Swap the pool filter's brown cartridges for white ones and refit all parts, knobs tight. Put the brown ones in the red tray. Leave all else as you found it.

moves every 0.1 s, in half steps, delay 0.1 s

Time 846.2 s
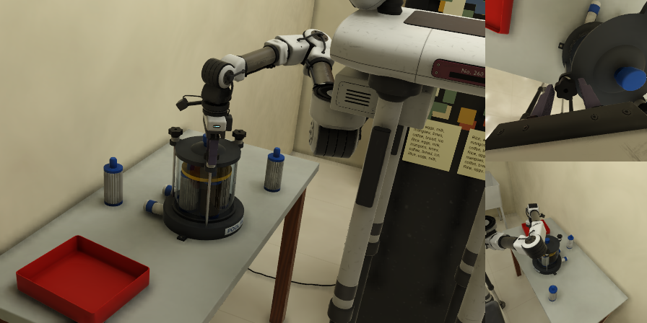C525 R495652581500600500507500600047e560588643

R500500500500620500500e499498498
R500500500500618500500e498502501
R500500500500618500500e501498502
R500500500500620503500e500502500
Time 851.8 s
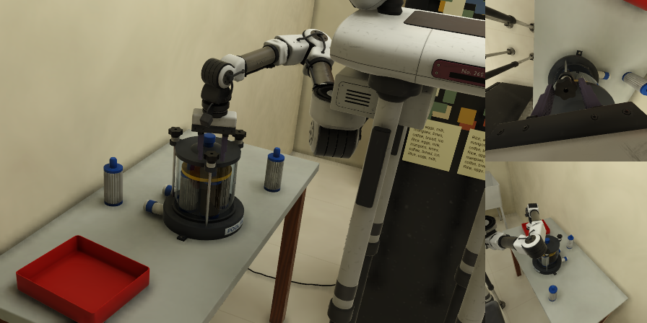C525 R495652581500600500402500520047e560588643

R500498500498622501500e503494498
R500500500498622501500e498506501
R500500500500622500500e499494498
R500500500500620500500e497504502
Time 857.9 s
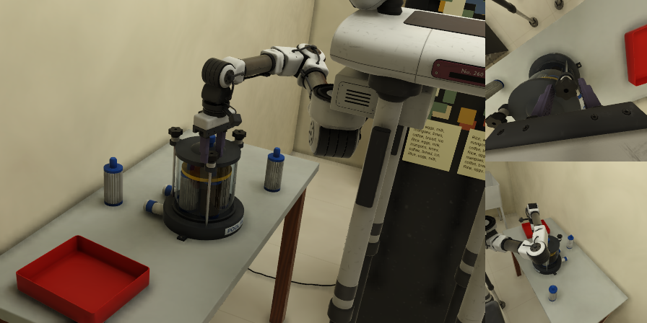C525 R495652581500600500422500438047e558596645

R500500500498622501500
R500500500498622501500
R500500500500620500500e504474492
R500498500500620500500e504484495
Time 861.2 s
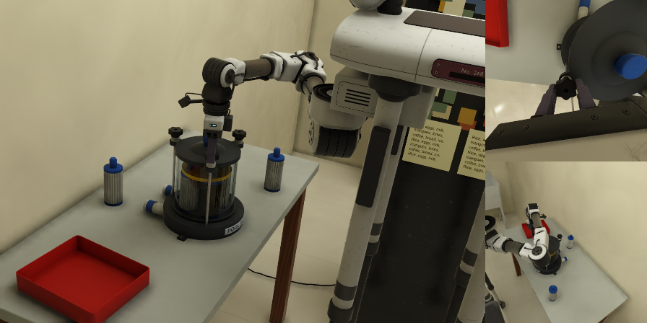C525 R495652581500600499482501598037e556606647

R500498500503378500500e496496498
R500498500503378500500e499490498
R500498500503380500500
R500498500503380500500e496496498
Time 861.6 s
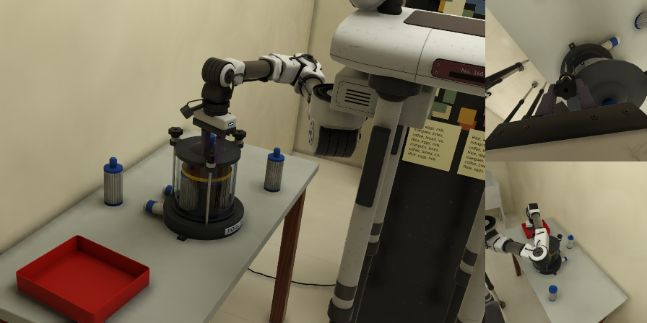C525 R495652581500600499413501550037e555607647

R500498500503378500500e496494498
R500498500503378500500e499490498
R500498500503378500500e500494500
R500498500501378502500e499500498
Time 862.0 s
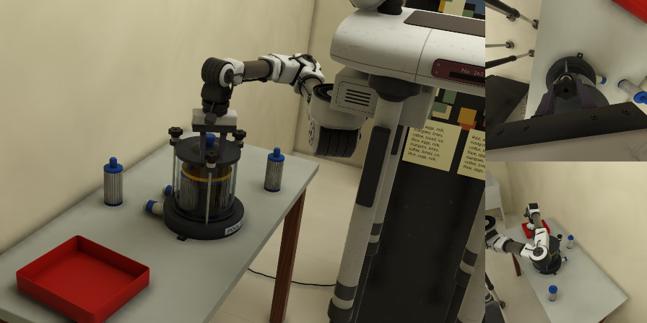C525 R495652581501600499406500465037e555606647

R500498500501378502500e500492497
R500498500501378502500
R500498500501380502500e502496499
R500498500501380502500e502498499
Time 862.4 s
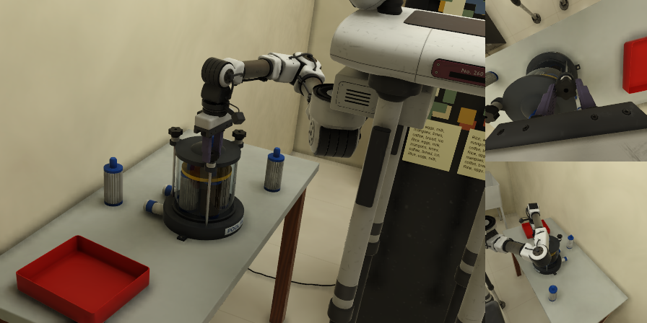C525 R495652581500600500467500406037e555606647

R500498500501378502500
R500498500501404502500
R500498500501452502500
R500498500500486500500
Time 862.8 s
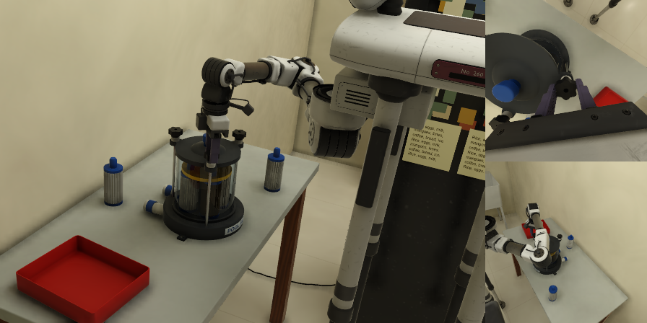C525 R495652581500600500539500408037e554610647

hold
hold
R500498500501500502510
hold
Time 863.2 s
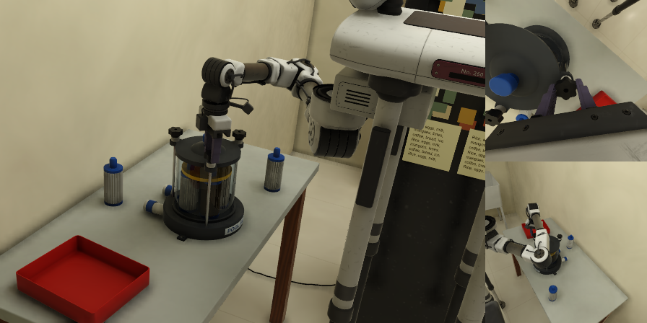C525 R495652581500600500541500409037e554610647

hold
R500500500
R500502500500526500500
R500502500500572500500
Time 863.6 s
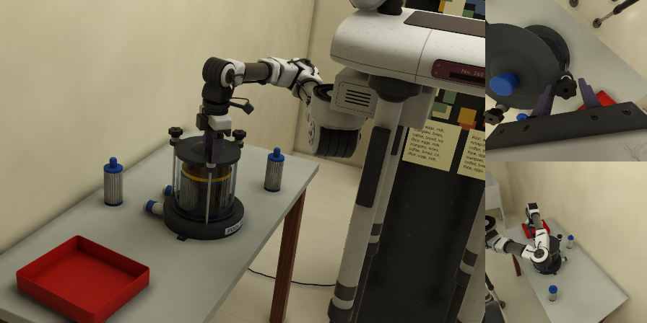C525 R495652581500600500535500406047e554609647

R500500500500608500500e512454496
R500500500500620500500
R500500500498622501500
R500500500498622501500
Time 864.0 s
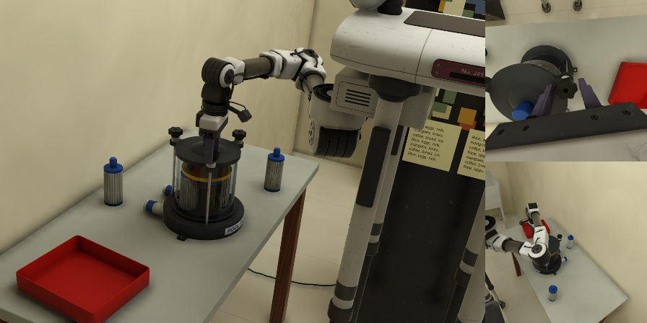C525 R495652581500600500456500410047e557600646

R501500502498622501500
R500500500498620501500
R500500500498620501500
R500500500500622500500e506468491
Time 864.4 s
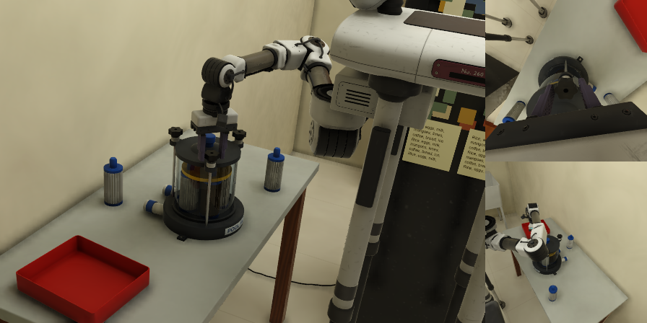C525 R495652581500600500403500476047e559590644

R500500500500622500500e507478495
R500500500498620501500e504496499
R500498500500620503500e504496499
R500498500501622502500e498504501
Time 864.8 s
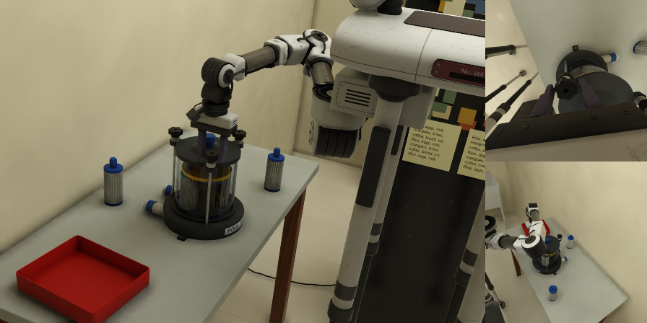C525 R495652581500600500420500559047e560588643

R500500500500622500500e499496498
R500500500498622501500e500502500
R500500500498622501500e502496499
R500500500498620501500e498508501
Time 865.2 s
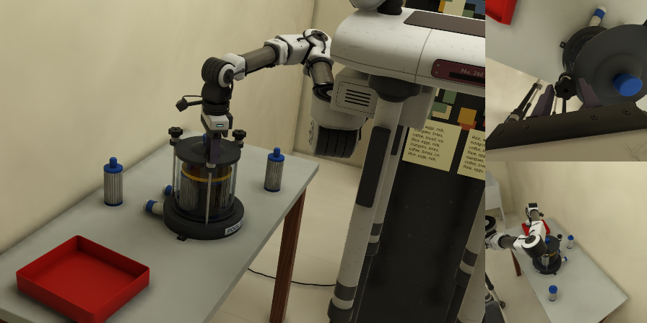C525 R495652581500600500495500600047e560587643

R500500500500620500500e499496498
R500500500500622500500e498504501
R500500500501622502500e500492497
R500500500500620503500e500504500
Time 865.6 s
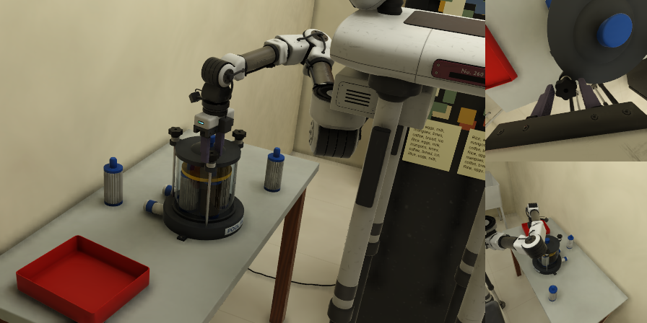C525 R495652581500600500573500568047e560587643

R500500500498620501500e503492498
R500500500498622501500e498504501
R500500500500596500460e496504501
R500500500500548500460
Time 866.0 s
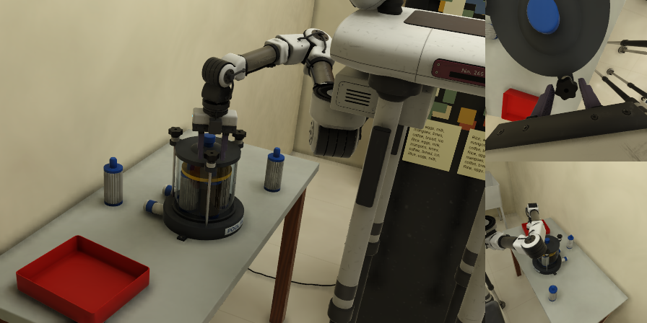C525 R495652581500600500600500494047e560588643

R500500500500514500460
hold
hold
R500500500500500500462
